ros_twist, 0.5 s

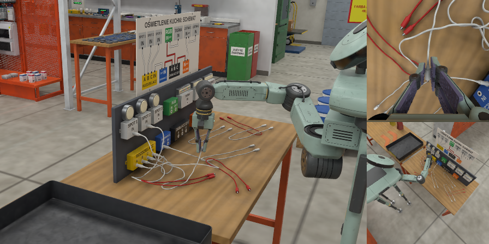R 706 -146 91, 2 -3 -100, 97 25 1, 11. Base. Camera 118 1287 729, 40 -86 -32, -90 -44 3

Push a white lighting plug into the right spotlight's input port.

twist: {linear: {x: 0.096, y: 0.033, z: 0.218}, angular: {x: -0.04, y: -0.01, z: 1.69}}
gripper: {position: 0.000}
cmd_vel: {linear: {x: 0.000, y: 0.000}, angular: {z: 0.000}}
